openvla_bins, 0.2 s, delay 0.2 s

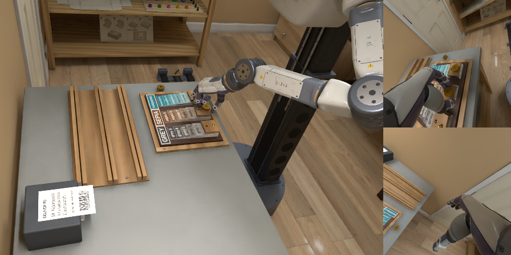R -109 -470 1042, -17 73 67, -94 8 -33, 96, tips 15 -12 123, 21 106 124, 4 106 125, -13 107 122, -28 104 102. L 50 -70 1114, -17 72 67, 84 47 -29, 31, tips 15 -24 124, 24 -69 125, 7 -70 125, -10 -40 66, -21 -39 60. Camera 731, 17 -73 -67

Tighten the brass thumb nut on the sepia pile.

128 128 128 128 128 128 255 128 128 128 128 128 128 128 128 128 128 128 128 128 128 128 128 128 127 142 67 74 81 128 128 128 128 128 128 128 128 128 128 128 128 128 128 128
